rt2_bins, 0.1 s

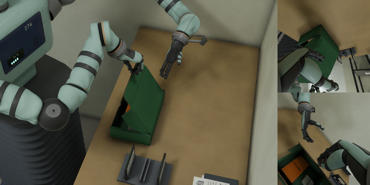R 360 207 246, -6 7 -100, 88 47 -2, 0, tips 12 35 104, 18 42 105, 3 41 105. L 446 327 195, 42 -91 7, 48 29 83, 70, tips 12 3 104, 18 -80 106, 3 -81 105. Base. Camera 886 -585 1211, -35 56 -75, 84 54 0

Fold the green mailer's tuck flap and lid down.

0 130 128 128 128 132 124 255 128 128 128 128 128 128 128 128 128 134 120 126 142 116 113 33 128 128 128 128 128 128 128 128 128 128 128 128
